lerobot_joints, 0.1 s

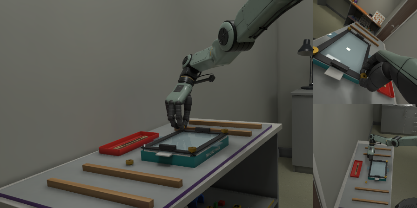R joints 57 56 24 32 -99 -120, 491 -464 80, 0 0 -100, 46 89 0, 15, tips 20 39 148, 31 73 149, 8 73 149, -13 52 68. Torso joints 665. Base. Camera 274 880 370, 23 -96 -15, -97 -22 -6
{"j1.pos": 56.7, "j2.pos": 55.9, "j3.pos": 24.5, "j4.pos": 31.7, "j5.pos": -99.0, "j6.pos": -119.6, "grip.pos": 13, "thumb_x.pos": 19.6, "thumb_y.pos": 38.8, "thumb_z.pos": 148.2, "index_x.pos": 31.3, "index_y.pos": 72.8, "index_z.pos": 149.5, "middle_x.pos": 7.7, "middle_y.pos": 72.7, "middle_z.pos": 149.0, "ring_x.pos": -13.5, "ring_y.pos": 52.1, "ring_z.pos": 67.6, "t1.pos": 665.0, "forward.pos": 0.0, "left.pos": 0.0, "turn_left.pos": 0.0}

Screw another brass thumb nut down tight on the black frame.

{"j1.pos": 57.1, "j2.pos": 51.9, "j3.pos": 32.7, "j4.pos": 33.2, "j5.pos": -100.2, "j6.pos": -114.0, "grip.pos": 0, "thumb_x.pos": 20.8, "thumb_y.pos": 54.3, "thumb_z.pos": 143.4, "index_x.pos": 29.0, "index_y.pos": 65.4, "index_z.pos": 147.6, "middle_x.pos": 7.6, "middle_y.pos": 65.8, "middle_z.pos": 146.3, "ring_x.pos": -13.4, "ring_y.pos": 52.2, "ring_z.pos": 67.6, "t1.pos": 664.8, "forward.pos": 0.1, "left.pos": 0.0, "turn_left.pos": 0.0}
